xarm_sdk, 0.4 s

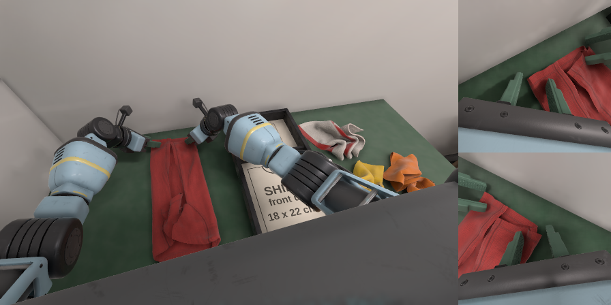R 671 -24 818, 45 47 -76, 66 -75 -7, 41. L 685 121 820, 40 -50 -77, -74 -67 5, 42. Base. Head -15 52. Camera 129 -20 1398, 59 -16 -79, -26 -97 0
right.set_servo_cartesian([670.8, -24.1, 817.7, -175.1, -39.9, 38.5])
right.set_gripper_position(316)
left.set_servo_cartesian([684.8, 120.9, 820.0, 176.1, -39.8, -45.2])
left.set_gripper_position(324)
base.move(0.0, 0.0, 0.0)
head.move(-15.0, 52.1)

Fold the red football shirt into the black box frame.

right.set_servo_cartesian([670.5, -24.0, 812.6, -175.2, -39.8, 38.5])
left.set_servo_cartesian([685.6, 120.7, 814.5, 176.1, -39.7, -45.3])
base.move(-0.1, 0.0, 0.0)
